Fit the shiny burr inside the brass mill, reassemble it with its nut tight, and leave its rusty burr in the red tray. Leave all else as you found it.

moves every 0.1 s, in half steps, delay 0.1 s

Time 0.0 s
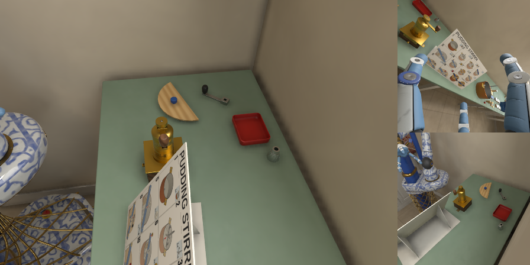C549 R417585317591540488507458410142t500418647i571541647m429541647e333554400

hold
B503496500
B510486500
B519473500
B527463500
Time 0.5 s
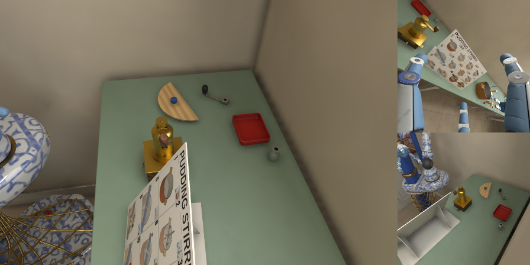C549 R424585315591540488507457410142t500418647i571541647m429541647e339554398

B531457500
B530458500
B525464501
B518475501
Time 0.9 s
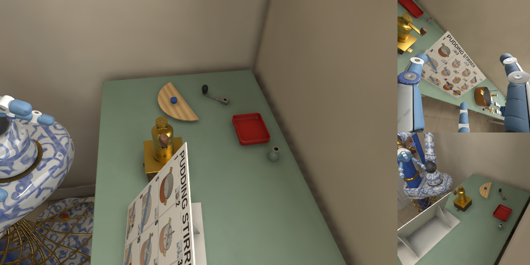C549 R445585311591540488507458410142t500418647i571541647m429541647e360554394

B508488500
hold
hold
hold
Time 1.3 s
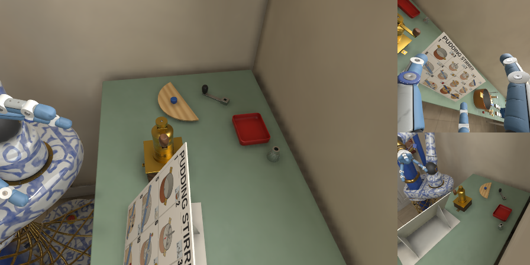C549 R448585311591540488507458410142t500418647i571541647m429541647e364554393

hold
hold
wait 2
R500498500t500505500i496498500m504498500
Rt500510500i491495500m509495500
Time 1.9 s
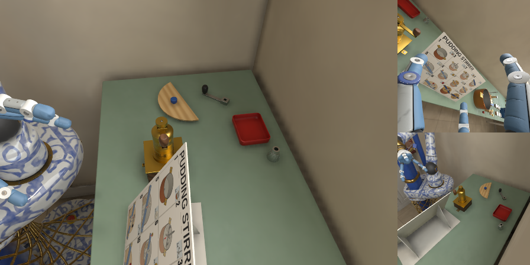C549 R448585311591540488507458410142t500419647i570540647m430540647e364554393

R500498500t500512500i490494500m510494500
Rt500510500i491495500m509495500
Rt500507500i491495500m509495500
Rt500505500i491495500m509495500
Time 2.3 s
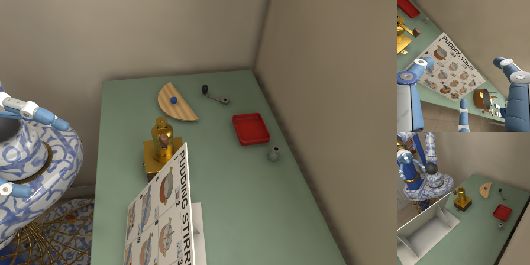C549 R448585311591540488507458410118t500433647i558534647m442534647e364554394

Rt500505500i491495500m509495500
Rt500506500i491495500m509495500
Rt500507500i491495500m509495500
R503500503503500501500t500508500i491494500m509494500
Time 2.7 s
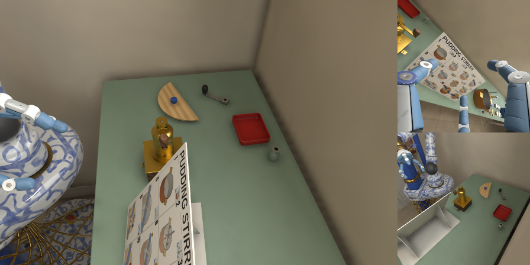C549 R448585311591540488507458410097t500440647i547528647m453528647e364554394

R507504508508500503500t500508500i490494500m510494500
R512508515515498505500t500508500i490494500m510494500e494498490
R517512521523498508500t500508500i490494500m510494500e488496485
R521514526528500511500t500508500i489494500m511494500e489496483
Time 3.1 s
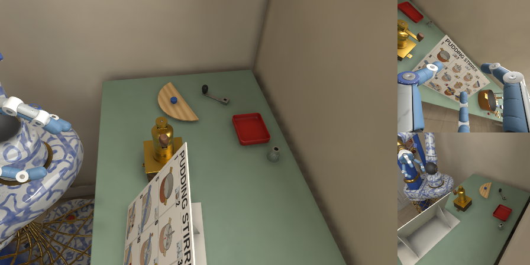C549 R451587314589545494509470405071t500451647i535520647m465520647e362554392

R526518535532500515500t500510500i489494500m511494500e489496478
R529522542538502520500t500512499i489494499m511494499e488494475
R528522545541504523500t500512499i495497499m505497499e489494472
R528524549542508524500t500513500i496497500m504497500e489494468
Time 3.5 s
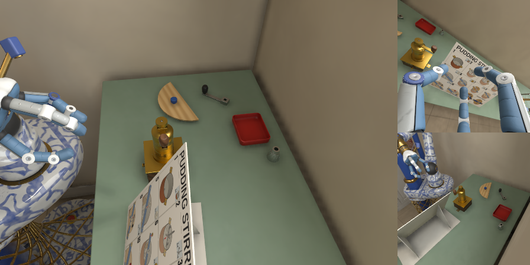C549 R457592324581558507509499400046t500464646i525514646m475514646e360553387

R527524552541512529500t500512500i498499500m502499500e489494466
R526522556540516532500t500504499i491495498m509495498e492492464
R526522554537520533500t500499500i499500500m501500500e496492463
R524520555533524534500t500503499i497498499m503498499e498492462
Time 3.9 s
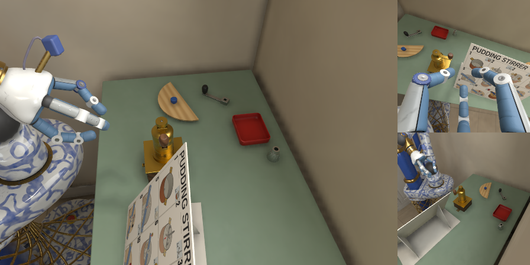C549 R461597334569571515496524403034t500471646i520511646m480511646e358551379

R523516553528528534500t500513496i488493494m512493494e501492463
R522514551526532533500t500502501i502501501m498501501e505494464
R522510551522534528500t500499501e506494466
R519504548516536524500e507494467
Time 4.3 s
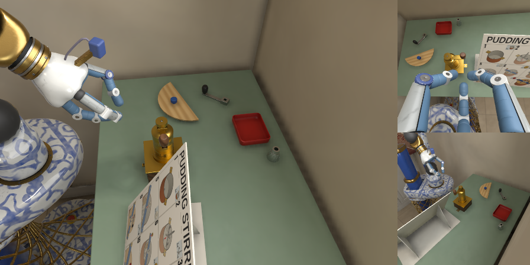C549 R466600346553584514465537414032t500475646i520511646m480511646e359550372

R518502547512536521500e508494471
R520500546511536517500e511496474
R521496543507534512500e512496476
R518494540506532509500e511496479
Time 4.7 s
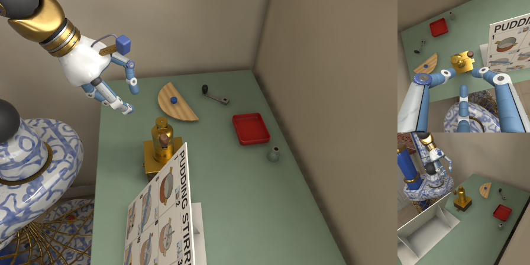C549 R469600354546589508442536427035t500474646i522513647m478513647e362549366

R516492535504528505500e511496483
R514494531505526502500e510498487
R513492527504522500500e507498491
R509494522502516499500e505498491
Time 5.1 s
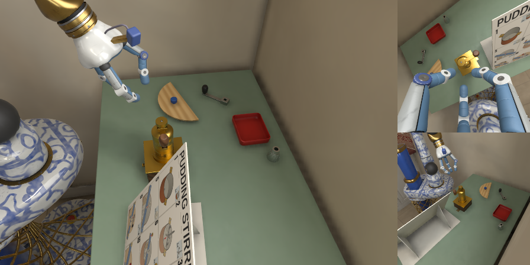C549 R472598362544590502428537442035t500474646i522513647m478513647e364548363

R506496515502512499500e504498494
R504498509
R501498504
R501498502500500500500
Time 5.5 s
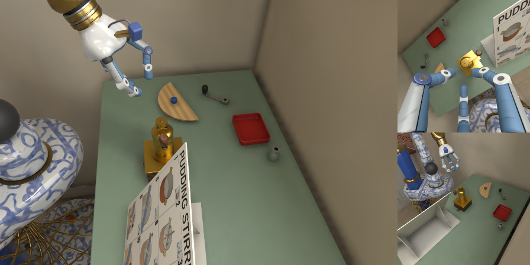C549 R473598363545589500426537445035t500474646i522513647m478513647e364548362

hold
hold
R508508499500502506500
R519518499503504512500
R536530499504508520500
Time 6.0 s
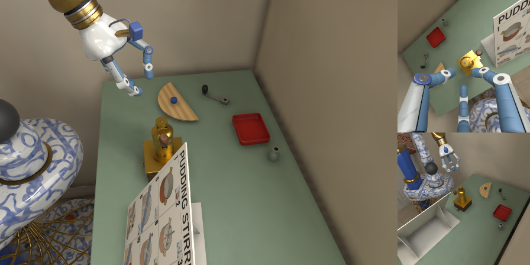C549 R474599363542591500424535446035t500474646i522513647m478513647e369547363

R545538500503510529500
R548544501503510531500
R540544499503510529500
R527540498501510525500
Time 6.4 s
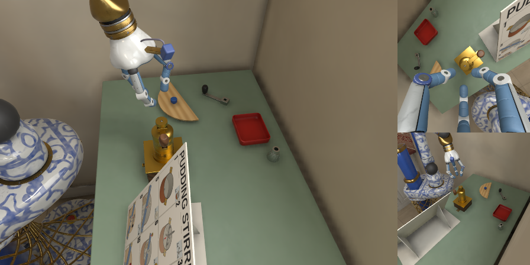C549 R483608363520598500414518453035t500474646i522513647m478513647e390546362

R517536500502508521500
R511534502501508519500
R504534500500508517500
R502532499500506515500
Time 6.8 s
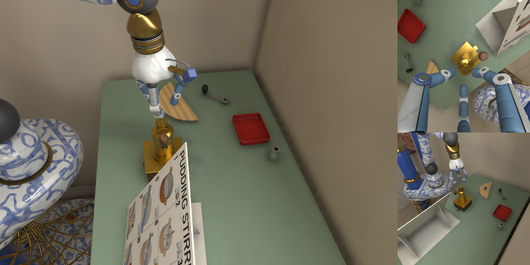C549 R485616363505600500409505458035t500474646i522513647m478513647e401548362

R500524500500504511500
R500514500500502506500
hold
hold
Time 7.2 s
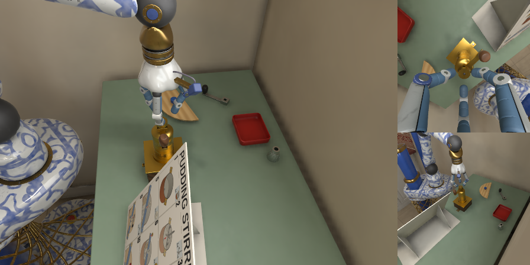C549 R485620363500600500408500460035t500474646i522513647m478513647e405549362

hold
R495506504
R490516506500498500500
R490526506
R493532505t500502501i497498500m503498500
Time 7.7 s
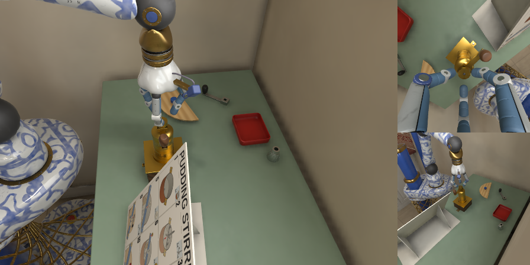C549 R484622364500600500409500459035t500474646i522513647m478513647e404549362

R496530501t500504501i495497500m505497500
R498520501t500505500
R500510500t500506500i495497500m505497500
Rt500506500i499499500m505497500
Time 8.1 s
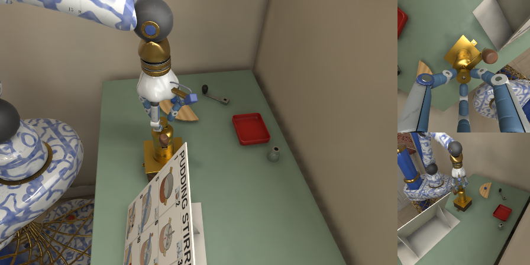C549 R483627364500600500409500459026t500479647i518511647m482510647e404549363

Rt500501500i497499499m503499499
R500500500500498500500t500507497i490494495m510494495
R500502500500488500500t500512493i482489490m517490490
R500500500500476500500t500512494i484490491m516491491
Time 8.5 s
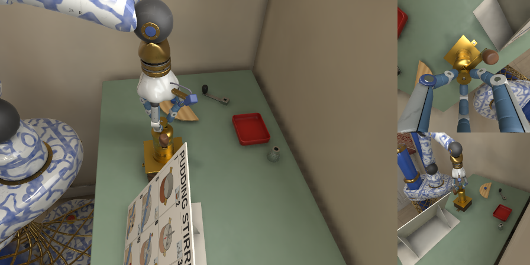C549 R483627364500600500409500458024t500480647i518510647m483510647e404549363

R500500500500468500500t500511495
R500500500500462500500m515493492
R500498500500462500500
R502500499500462500500
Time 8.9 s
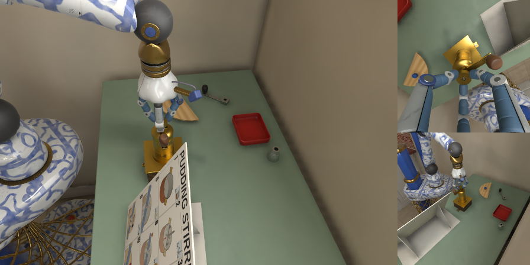C549 R483627364500600500424500435023t500480646i517510647m483509647e404549362

R502500499500462500500
R500498500500462500500
R500500500500462500500t500512495i484489491m518492491
R500500500500462500500t500513494i483488490m519491490
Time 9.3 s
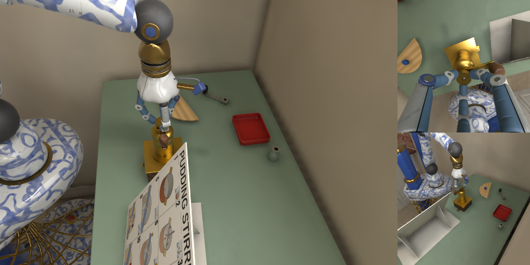C549 R483628364500600500445500416023t500480646i517510646m483509647e404549362

R500500500500466500500
R500500500500470500500
R501498502500482500500
hold
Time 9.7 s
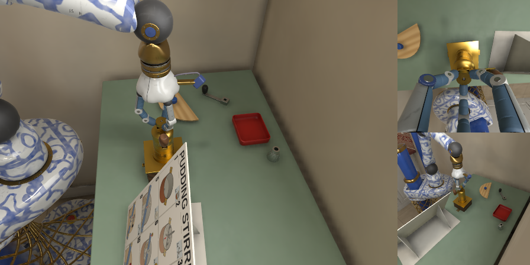C549 R483628364500600500463500407023t500481646i517510646m483509647e404549362

hold
R502500499502478499500t500515493i480487488m521490488
R502500499502452499500t500514493i481487489
R500498500500424500500m520491489
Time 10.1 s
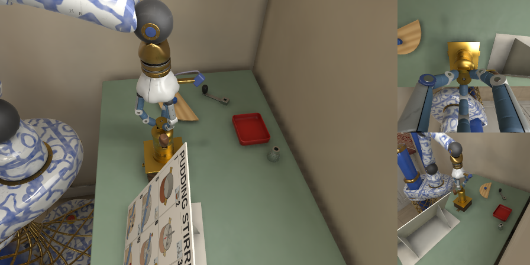C549 R483628364500600500475500403023t500481646i517510646m483509647e404549362

R501498502500404500500i482488489
R501500502500394500500
R501498502500390500500
R501498502500390500500t500513494i483488490
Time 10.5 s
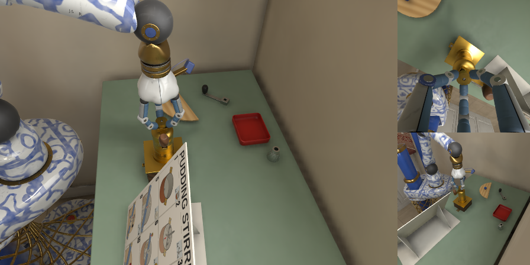C549 R483628364500600500543500410023t500481646i517510646m483510647e404549362

R501498502500390500500
R501498502500390500500
R501498502500388500500
R501498502502388499500
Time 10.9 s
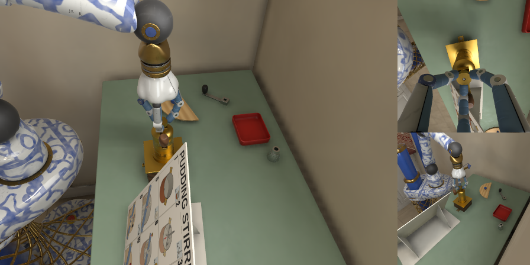C549 R483627364500600500595500468023t500481646i517510646m483510647e404549361

R501498502500390500500m519492490
R501498502500392500500
R499498503500390500500
R499498503500390500500
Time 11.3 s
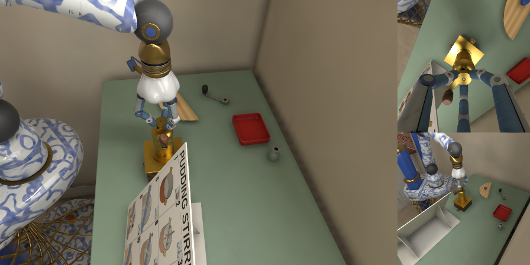C549 R484627364500600500589500546023t500481646i517510646m483510647e404549361

R499498503500390500500
R498498501500390500500
R498498501500388500500e500502489
R498498501500390500500
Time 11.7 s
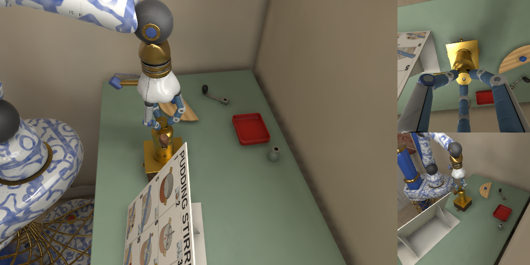C549 R484627364500600500528500596023t500481646i517510646m483510647e404549359

R498498501500390500500
R498498501500390500500
R498498501499394498500
R500498500499414498500
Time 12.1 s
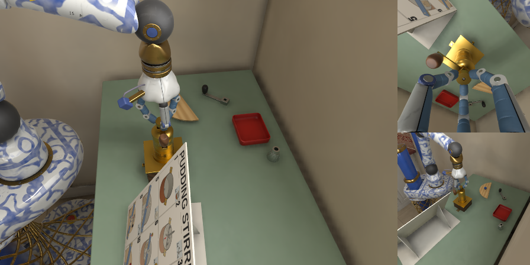C549 R484627364500600500450499587023t500481646i517510646m484510647e404549358

R500498500500438500500t500510496i487491493m515493493
R499498498500470500500t500503499i495497498m505498498
R499498498500494500500t500499500i501500500m499500500
R500498500500504500500t500499500i501500500m499501500
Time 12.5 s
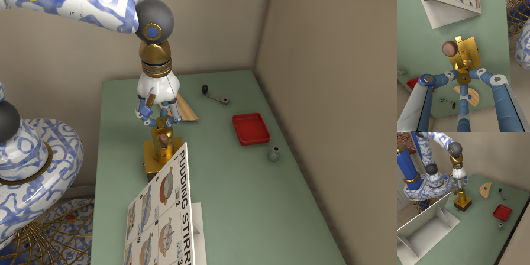C549 R483627364500600500422500563025t500479647i518511647m482510647e404549358

R500500500t500498500i502501500m499501500
Rt500498500i502501500m499501500
Rt500495499i504502499m496503499
Rt500496500i503502500
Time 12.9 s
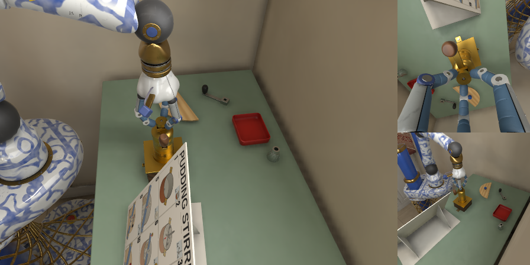C549 R483627364500600500423500564029t500477647i520512647m481511647e405549358

Rm497502500
R500500500500510500500
R500500500500534500500m499500500
R500498500500564500500
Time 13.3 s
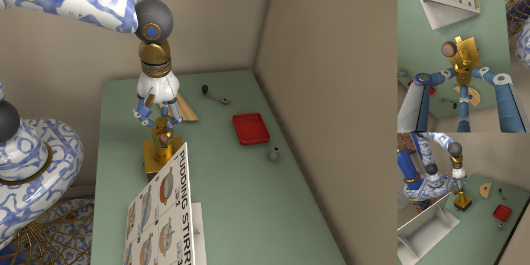C549 R483627364500600500427500569036t500474647i522513647m478514647e404549358

R500498500500592500500
R500500500500610500500
R500500500500616500500
R500500500501616502500
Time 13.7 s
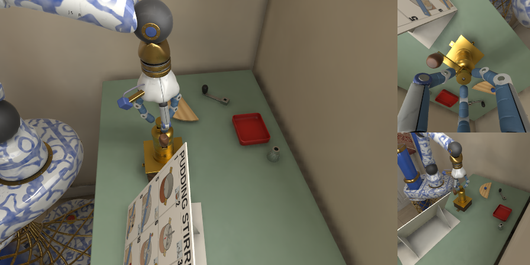C549 R483627364501600500488500599036t500474647i522513647m477513646e404549359

R500500500501616502500
R500500500501618502500
R500500500500616500500
R500500500500618500500
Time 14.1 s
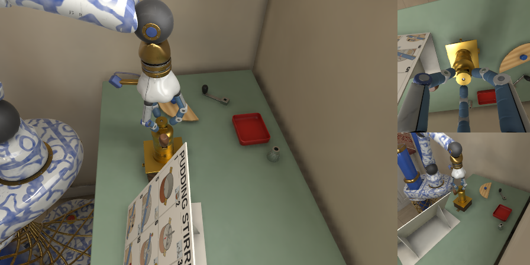C549 R483627364500600500575500567036t500474647i522513647m477513646e404549360

R500500500500616500500
R500498500500618500500
R500498500500618500500
R500500500500618500500
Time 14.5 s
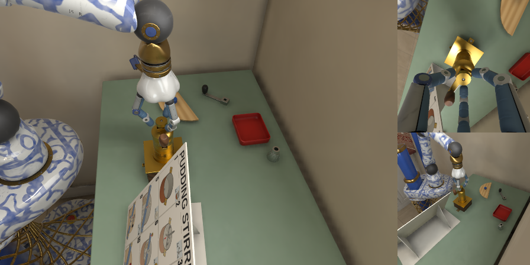C549 R483627364500600500600500497036t500474647i522513647m477513646e404549361

R499500498500616500500e500500496
R499500498500616500500
R499500498502616499500
R499500503502618499500
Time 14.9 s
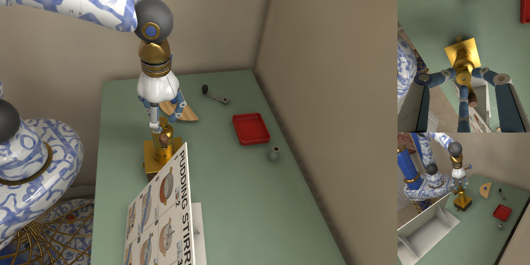C549 R483627364500600500564500423036t500474647i522513647m477513646e404549361

R500500500500618500500
R500500500500616500500
R500500500500616500500
R500498500500616500500
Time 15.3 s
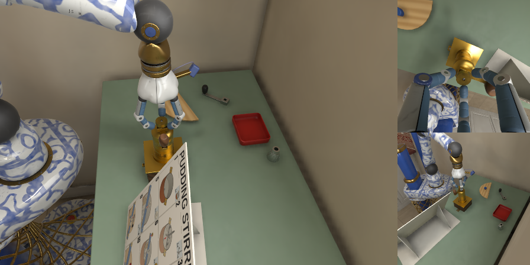C549 R483627364500600500483500401036t500474647i522513647m477513646e404549362

R500500500500616500500
R500500500500608500500t500505500i496497500m504498500
R500500500500584500500
R500500500500556500500t500505500i495497500m504498500
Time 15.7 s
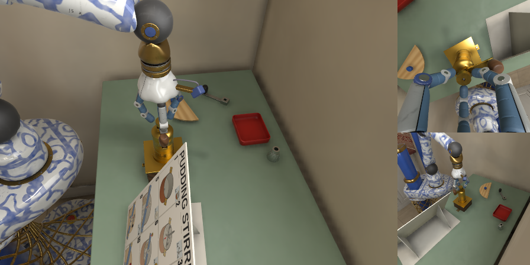C549 R483627364500600500414500448031t500477647i520512647m479512646e404549363

R500500500500528500500t500505500i495497500m504497500
Rt500505500i499500500m504497500
Rt500501500
R498500501500488500500t500505497i492496496m505497497
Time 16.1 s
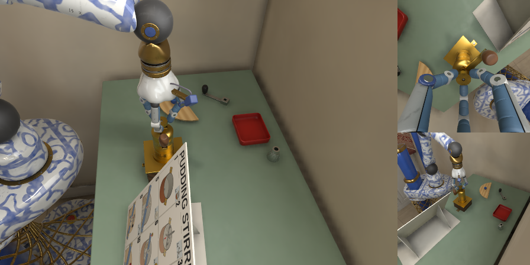C549 R483627364500600500408500460026t500480647i519510647m482511647e404549363

R500500500500464500500t500510495i486492493m511494494
R500500500500436500500t500511495i485491493m512494494
R498500501500408500500m512494494
R498498501500390500500t500511495m513494493
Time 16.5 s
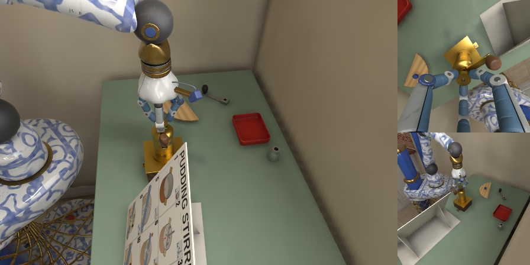C549 R483627364500600500427500432023t500480646i517510646m482510646e404549363

R498498501500382500500t500512494i485491492m515493492
R498498501500382500500t500514494i483490491m516492492
R498498501500382500500i482490490m517491491
R498498501500382500500t500514494
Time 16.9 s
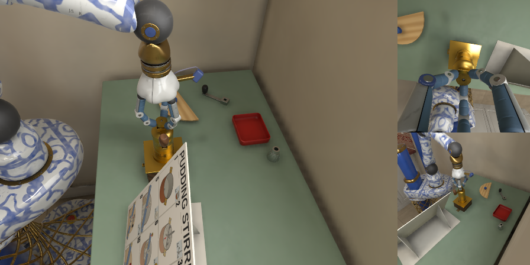C549 R483627364500600500504500400023t500481646i517509647m483510646e404549362

R499498498500384500500
R499498498500382500500
R499498498500382500500e500500489
R499498498500382500500
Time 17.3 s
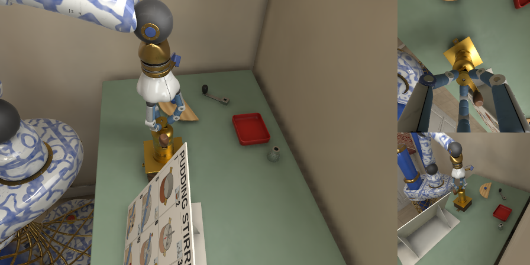C549 R483627364500600500585500447023t500481646i517509647m483510646e404549361

R499498498500382500500
R499498498500382500500
R499498498500382500500
R500498500499384498500
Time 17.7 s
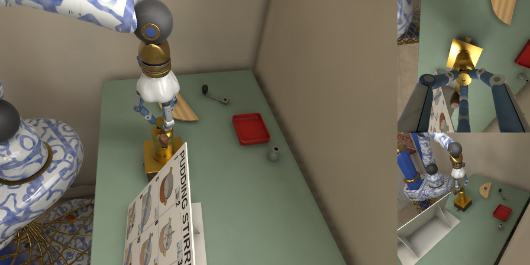C549 R483627364500600501598500519023t500481646i517509647m483510646e404549360

R500498500499382498500
R500498500500382500500
R502498499498384501500
R502498499499382498500
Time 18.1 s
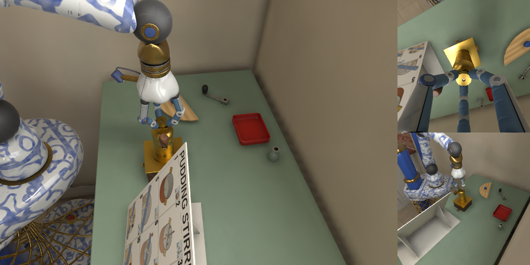C549 R483627364500600500540500592023t500481646i517509647m483510646e404549360

R500498500499382498500
R500498500500382500500
R500498500500380500500
R500498500499392498500
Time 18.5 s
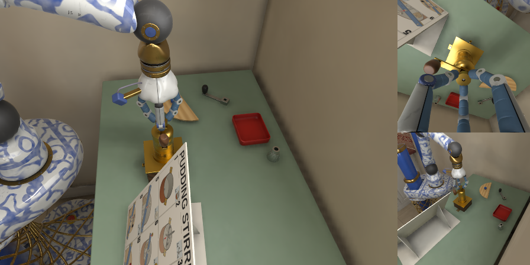C549 R483627364500600500466500594023t500481646i517509646m483510646e404549359

R500498500499414498500
R500498500500444500500t500508497i490494496m510495496
Rt500501500i499499500m501499500
R501498502500498500500t500499500i501500500m499500500
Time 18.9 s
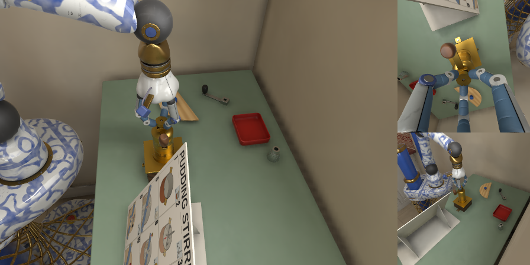C549 R483627364500600500422500563024t500480647i517510647m482510647e404549359

R501498502500504500500t500499500i501501500m499501500
Rt500498499i501501499m499501499
R500500500t500498499i502501499m498501499
Rt500495499i504503499m496502500
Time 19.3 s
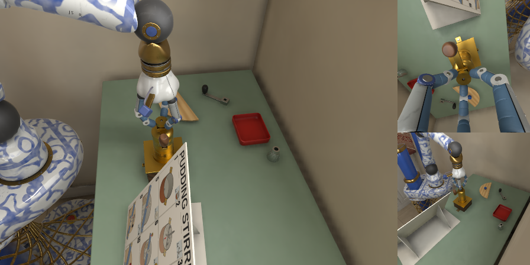C549 R483627364500600500423500564029t500478646i519511647m481511646e404549359

Rt500496500m497502500
R500500500500512500500
R500500500500536500500
R500500500500564500500
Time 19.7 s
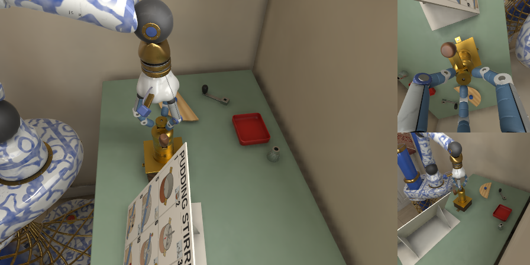C549 R483627364500600500435500576036t500474646i523513646m478513646e404549359

R500500500500590500500
R500500500500610500500
R500500500500616500500
R500498500501616502500
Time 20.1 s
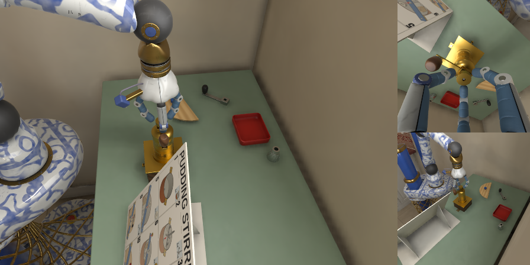C549 R483627364501600500509500600036t500474646i523513646m478513646e404549360

R500498500501616502500e502500495
R500500500500618500500
R500500500500616500500
R500500500500616500500
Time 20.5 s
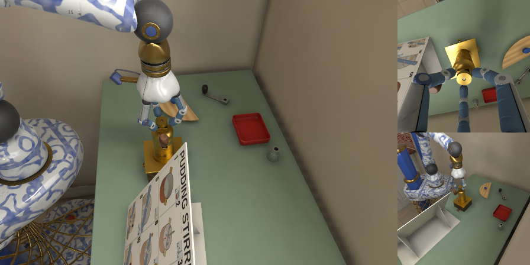C549 R483627364500600500574500567036t500474646i523513646m478513646e404549360

R500500500500618500500
R500500500500618500500
R500500500500618500500
R500500500502618499500
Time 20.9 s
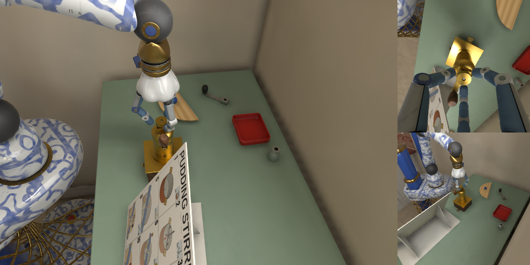C549 R483627364500600500599500487036t500474646i523513646m478513646e404549361

R500500500502616499500
R500498500500614500500
R500500500500616500500
R500500500500616500500
